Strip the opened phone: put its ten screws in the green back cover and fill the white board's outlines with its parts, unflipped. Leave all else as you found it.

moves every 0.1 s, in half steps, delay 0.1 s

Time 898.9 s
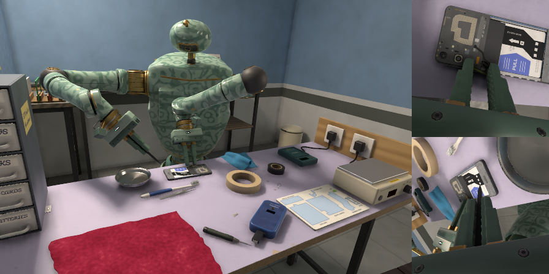C520 R456582435572570502430572497005e363535482 L492603455520583447407500463018e542524461

L523450493500484500500
L549450482500470500497
L574462471500458500500
L572482472500462500500
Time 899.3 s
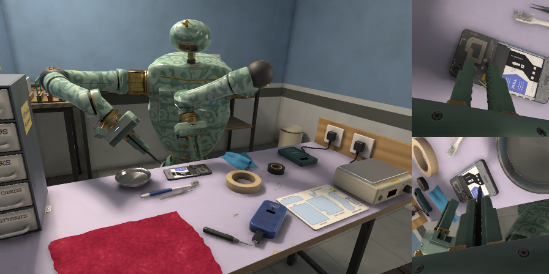C520 R456582435572570502430572497005e363535482 L500594452529583452414500449016e547519463

L539494486500480500500
hold
hold
L483506508500518500531
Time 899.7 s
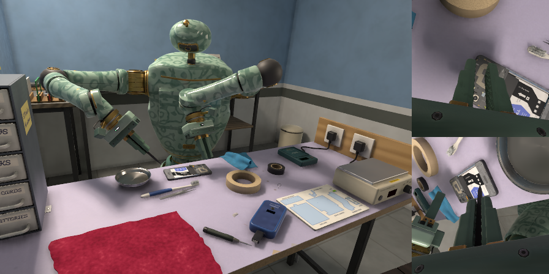C520 R456582435572570502430572497005e363535482 L507592449535583456422500438013e554518463

L465512515500536500500
L451516523499550499500
L444516527499556499500
L451514523500548500500
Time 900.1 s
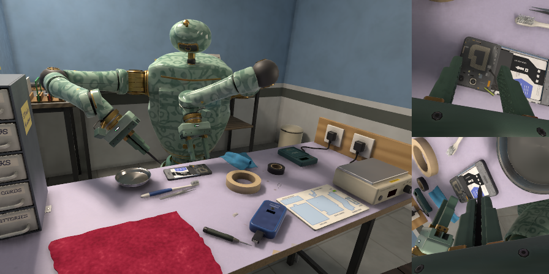C520 R456582435572570502430572497005e363535482 L499595452521582448407500463044e551518463

L467510517500532500500
L484504509500516500500
L494500503500506500500
hold
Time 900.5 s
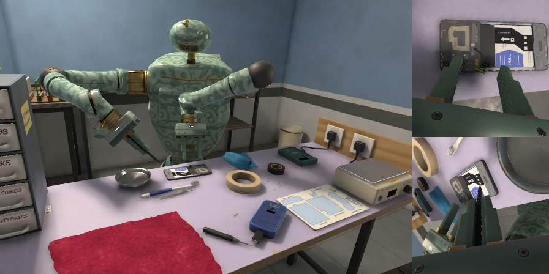C520 R456582435572570502430572497005e363535482 L492597455510582444402500483044e548519463

hold
L499502496500490500500
L496504490499482501500
L494506487500478503500
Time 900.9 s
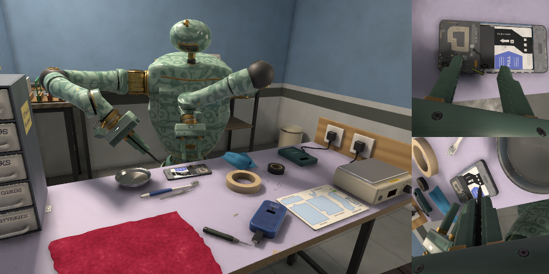C520 R456582435572570502430572497005e363535482 L492598454513582445402500478044e547519462

L494508487501476501500
L495512491500480500500
L496514496500488500500
L499510499
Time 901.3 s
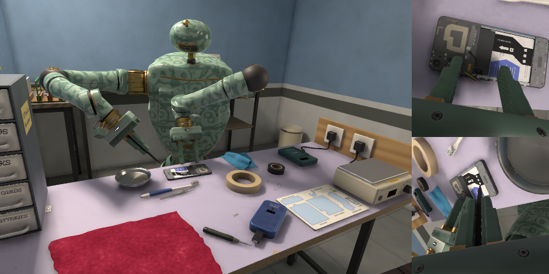C520 R456582435572570502430572497005e363535482 L491600452520583447407500464044e543522462

hold
hold
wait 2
L501502501
L501504501
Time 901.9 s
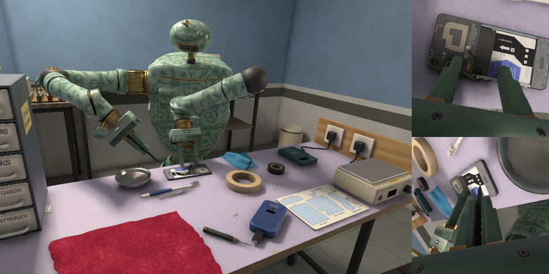C520 R456582435572570502430572497005e363535482 L491601452521583448407500463044e542523462

L500506500
L500506500
L500498500
hold
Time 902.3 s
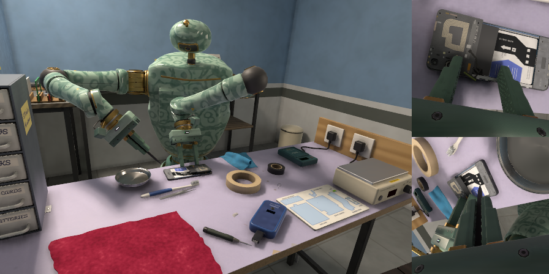C520 R456582435572570502430572497005e363535482 L491602452521583448407500463044e542524461

hold
hold
hold
hold
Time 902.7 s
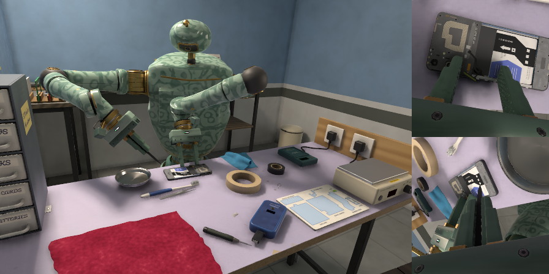C520 R456582435572570502430572497005e363535482 L491602452521583448407500463044e542524461

hold
hold
hold
L499500501
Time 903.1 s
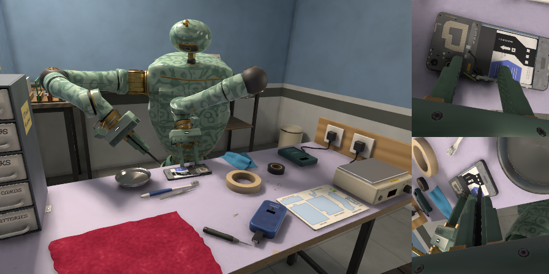C520 R456582435572570502430572497005e363535482 L491602452521583448407500463044e542524461

hold
L496498501
hold
L496500501
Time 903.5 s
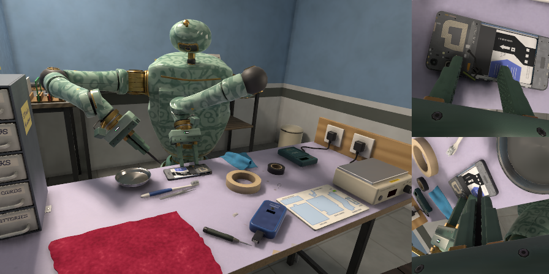C520 R456582435572570502430572497005e363535482 L490602452521583448407500463044e541524461

hold
L496498501
hold
L497500503
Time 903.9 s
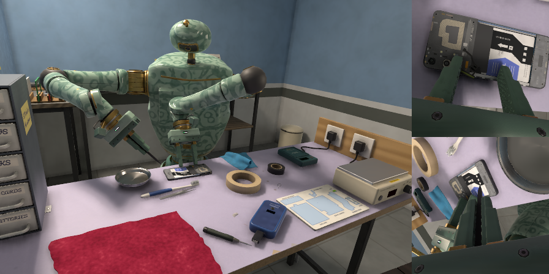C520 R456582435572570502430572497005e363535482 L489602452521583448407500463044e541524461

L497500503
hold
L496498501
hold
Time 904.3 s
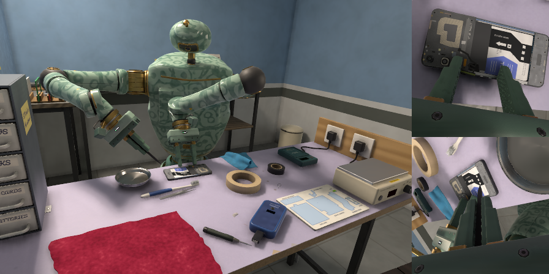C520 R456582435572570502430572497005e363535482 L489602452521583448407500463044e540524461

L497500503
L497500503
L496500501
hold
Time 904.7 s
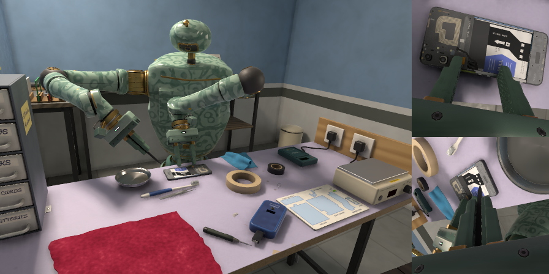C520 R456582435572570502430572497005e363535482 L488602452521583448407500463044e539524461

hold
hold
L508496503500496500500
L515494505499490499500
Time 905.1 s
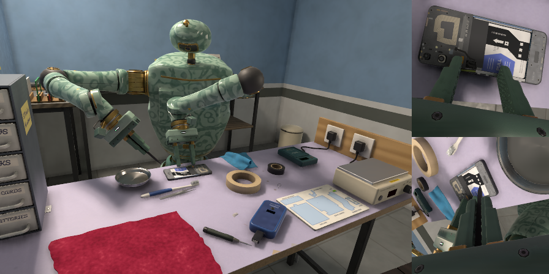C520 R456582435572570502430572497005e363535482 L488602452521583448407500463044e539524462

L517496506499488499500
L514498506500488500500
L508498503500490500500
hold
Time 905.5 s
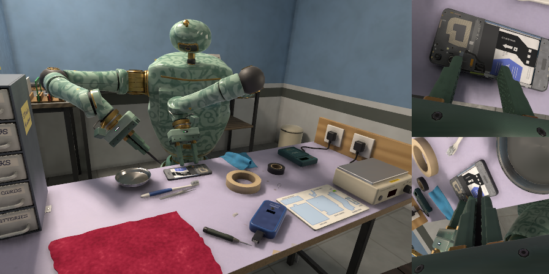C520 R456582435572570502430572497005e363535482 L491601453525582449410500455044e540524462

hold
L499500501500502500479
hold
hold
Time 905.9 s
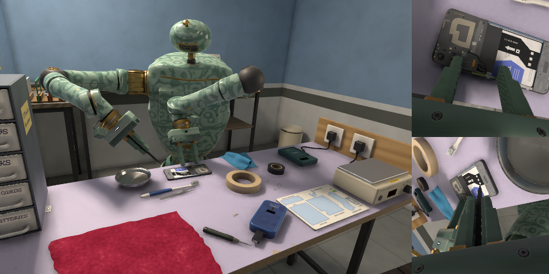C520 R456582435572570502430572497005e363535482 L491601453526582450411500454030e539524462

hold
hold
L500502500
L500504500
L501506501
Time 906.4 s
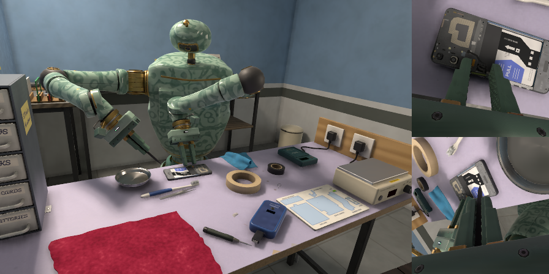C520 R456582435572570502430572497005e363535482 L491602453526582450411500454023e539524462

L501506501
L500498500
hold
hold
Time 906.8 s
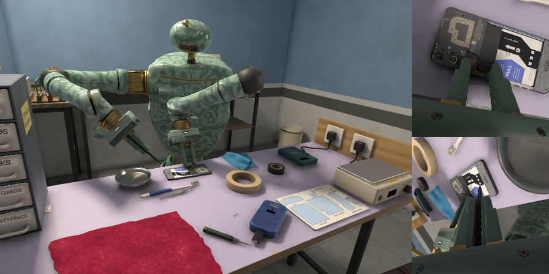C520 R456582435572570502430572497005e363535482 L491602453526582449411500454023e539525461

hold
hold
hold
L501500501
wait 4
L500498503500500500497
hold
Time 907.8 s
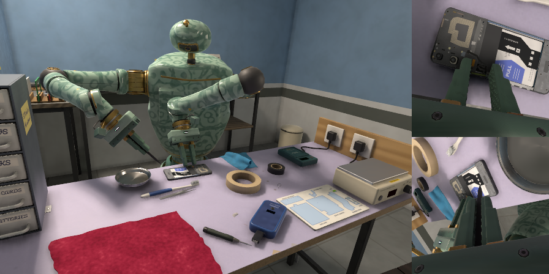C520 R456582435572570502430572497005e363535482 L491602453526582450411500454023e539524461

hold
L500500500500500500497
hold
L500500500500500500497
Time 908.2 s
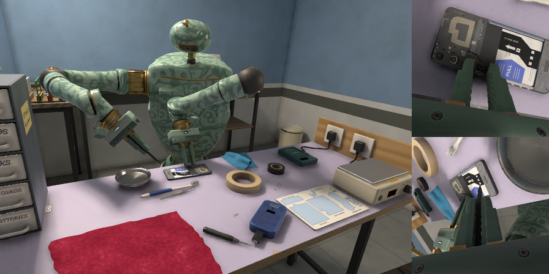C520 R456582435572570502430572497005e363535482 L491602453526582450411500454018e539524462

hold
L501500501500500500497
hold
L501500501500500500497
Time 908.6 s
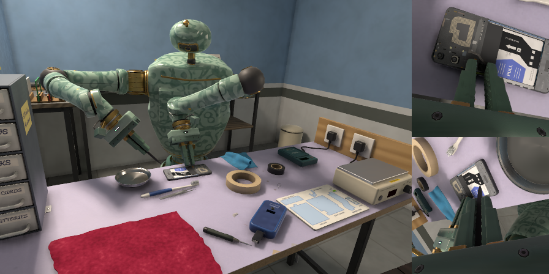C520 R456582435572570502430572497005e363535482 L491602453526582450411500454011e539524461

hold
L500500500500500500503
hold
hold
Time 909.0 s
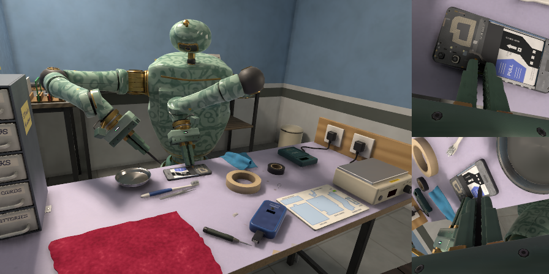C520 R456582435572570502430572497005e363535482 L491602453526582450411500454010e539524461

hold
hold
hold
L499494499500502500500
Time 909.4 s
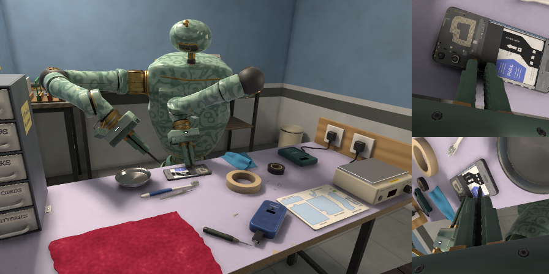C520 R456582435572570502430572497005e363535482 L491602453526582450411500454010e539525461

L494492497500504500500
L489494494500506500500
L486496491500510500500
L488498492500510500500
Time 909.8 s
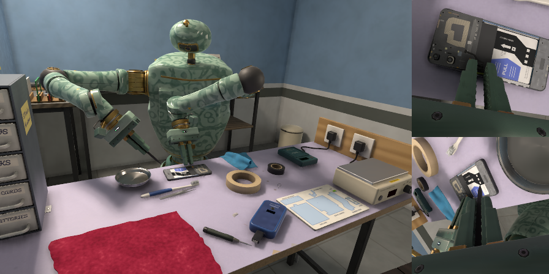C520 R456582435572570502430572497005e363535482 L489601452524583449409501458010e539524462

L489498494499508501500
hold
L499500499500502500500
L500500500
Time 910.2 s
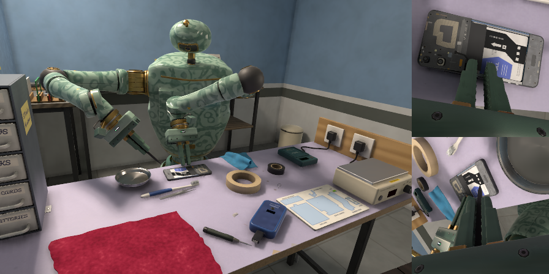C520 R456582435572570502430572497005e363535482 L487601451521582448407500462010e539524462

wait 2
L501500501
L501504501
hold
L499504501
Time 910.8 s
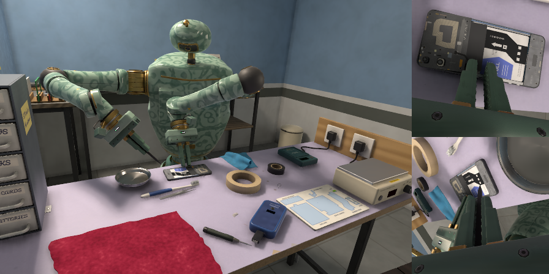C520 R456582435572570502430572497005e363535482 L488602451521583448407500462010e539524462

L499506501
L500498500
L501498501
hold
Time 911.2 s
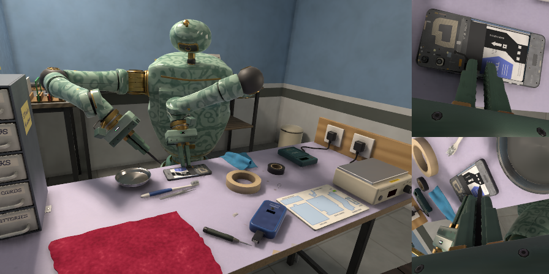C520 R456582435572570502430572497005e363535482 L487602451521582448407500462010e539524462

hold
hold
hold
hold
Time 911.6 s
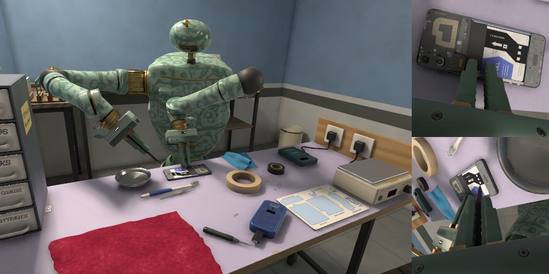C520 R456582435572570502430572497005e363535482 L488602451521583448407500462010e539524462

hold
hold
L500500503
hold
L498500504
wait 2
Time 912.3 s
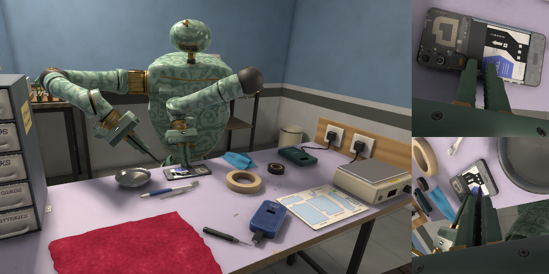C520 R456582435572570502430572497005e363535482 L487602451521582448407500462010e539524462

L500500503
hold
hold
hold
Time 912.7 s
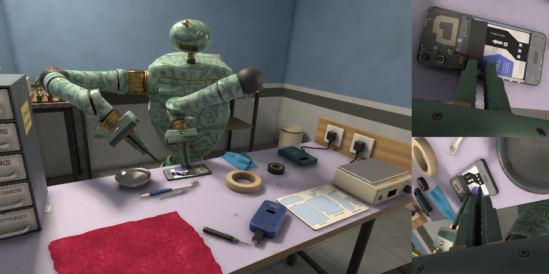C520 R456582435572570502430572497005e363535482 L487602451521582448407500462010e538524462

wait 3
L499498501
L499496501
L501494501
L501494501
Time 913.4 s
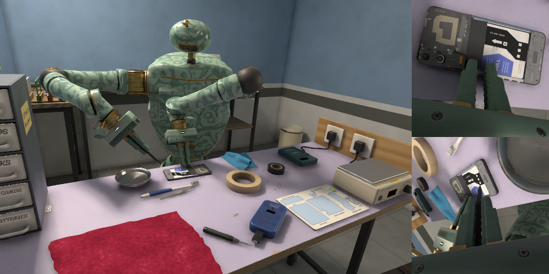C520 R456582435572570502430572497005e363535482 L487602451521583448407500462010e538524462

hold
hold
hold
L505498506500500500524
L509496510
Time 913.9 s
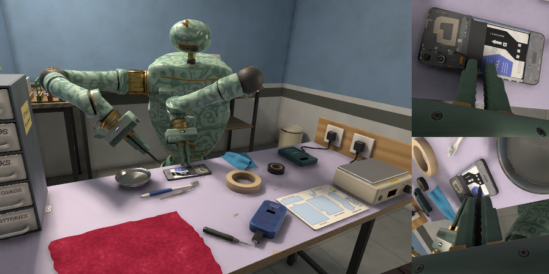C520 R456582435572570502430572497005e363535482 L487601452521583448407500462010e538524462

L511496512
L509498510
L507498507
hold
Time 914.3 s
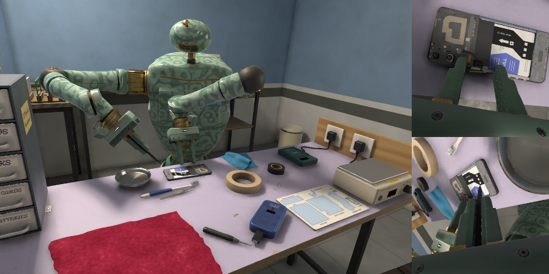C520 R456582435572570502430572497005e363535482 L489601454521583448407500462034e540523462

hold
hold
L501504501500500500492
L503508500500498500500
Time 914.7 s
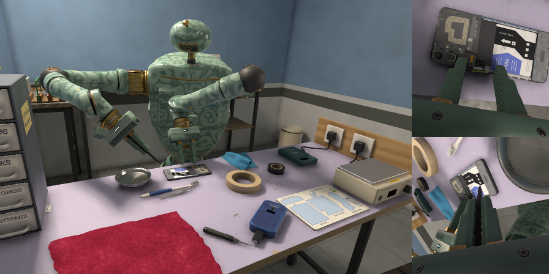C520 R456582435572570502430572497005e363535482 L490601454521583448407500462029e540523462

L503506500
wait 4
L499500501
L499504501
L500506500
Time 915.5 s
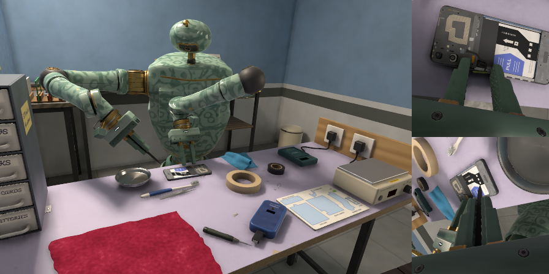C520 R456582435572570502430572497005e363535482 L490602454522583448408500462026e540524462

L501506501
L501504501
L501498501
L500498500
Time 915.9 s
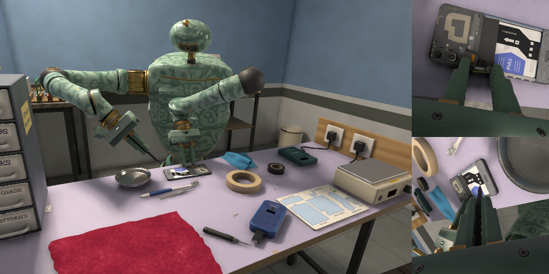C520 R456582435572570502430572497005e363535482 L490603454522582448408500462026e540525461

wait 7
L501498501500500500497
L501498501500500500496
hold
hold
hold
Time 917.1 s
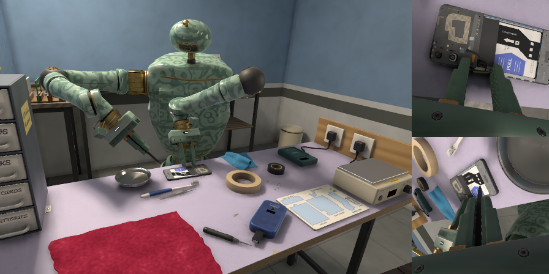C520 R456582435572570502430572497005e363535482 L490603454522583448408500462026e540525461

hold
L499500501500500500497
hold
L501500501500500500497
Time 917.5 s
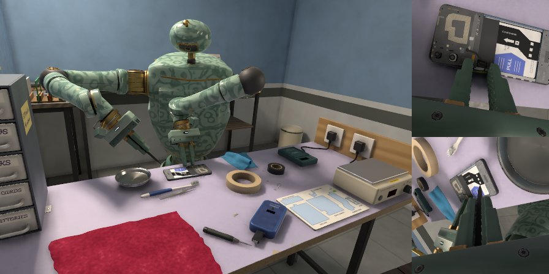C520 R456582435572570502430572497005e363535482 L490603454522583448408500462019e540525461

L501498501
hold
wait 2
L500500500499500501496
L500500500499500501509
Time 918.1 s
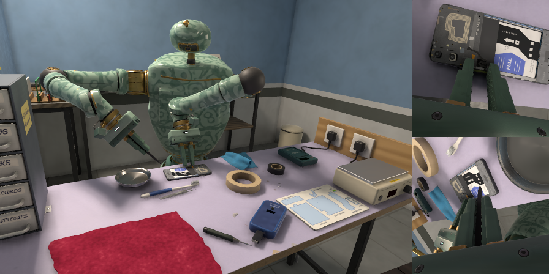C520 R456582435572570502430572497005e363535482 L490603454522583448408500462017e540525461

L501498501500500500500
hold
hold
L499500501
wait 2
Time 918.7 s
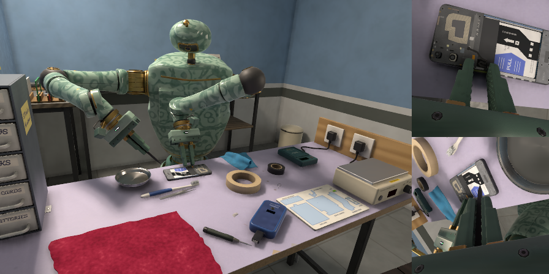C520 R456582435572570502430572497005e363535482 L490603454522583448408500462017e540525461

hold
L501498501
L501496501
L501492501
L500490500
L500488500
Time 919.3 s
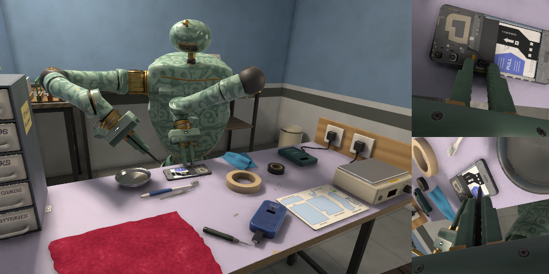C520 R456582435572570502430572497005e363535482 L490602454522583448408500462018e540524461

L499484501
L500480503
L501478501
L501486501
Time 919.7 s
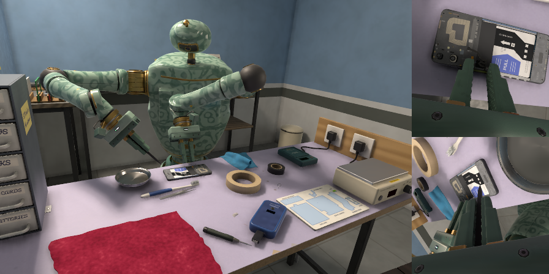C520 R456582435572570502430572497005e363535482 L490599454522583448408500462018e541522462

hold
hold
L510486496500492500500
L524472491500482500500
